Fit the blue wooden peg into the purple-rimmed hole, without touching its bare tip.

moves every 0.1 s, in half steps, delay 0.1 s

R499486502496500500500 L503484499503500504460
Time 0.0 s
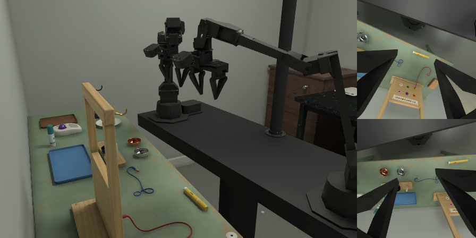C521 R494569517500600501557501418066 L521569476501600499556499417066

L499492497503498504460
L494500495502496501472
L485512490502488501500
L474524484504480500500
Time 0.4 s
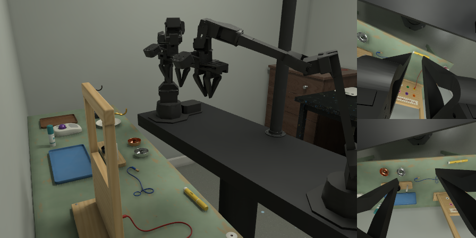C521 R494569517500600501557501418066 L520570476501600499557499418020

L460540482508466502500
L448554480511454506500
L434566484516444508500
L423572492520436510500
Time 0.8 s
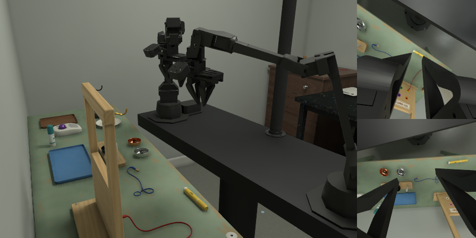C521 R494569517500600501557501418066 L514577473500600503572502431020

L414576501523432512500
L409578511527430514500
L403574522530432516500
L396568532532432517500
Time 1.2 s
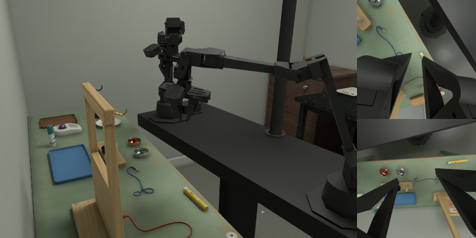C521 R494569517500600501557501418066 L502589473493599512591511460020

L395566538535432516500
L394566544537434515500
L395562551539434516500
L396560557542436515500
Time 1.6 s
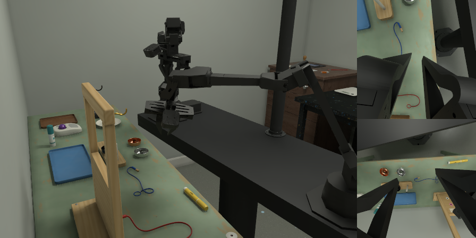C521 R494569517500600501557501418066 L487603478480595523598521501020

L400556563545436514500
L405552566545438514500
L412548569545442512500
L419546569544448511500
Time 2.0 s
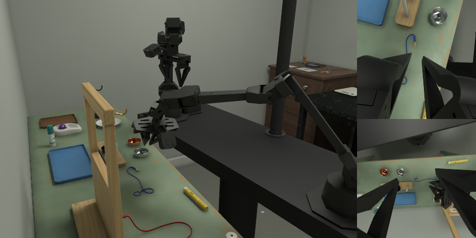C521 R494569517500600501557501418066 L469617487463586534586519546020

L427542563539456511500
L436538555533466510500
L447528547527476509500
L460520538518486509500
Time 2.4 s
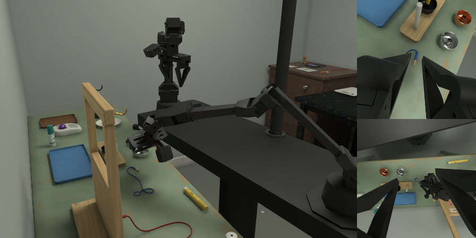C521 R494569517500600501557501418066 L459628496451578539572510569020

L469508529512492508500
L480496521
L485486515
hold
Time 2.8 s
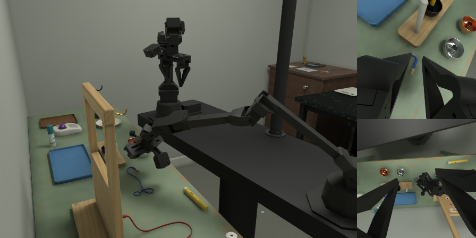C521 R494569517500600501557501418066 L456634500448575541568507573020

hold
hold
L491474509
L495486509503500504500
L500500509503502504500
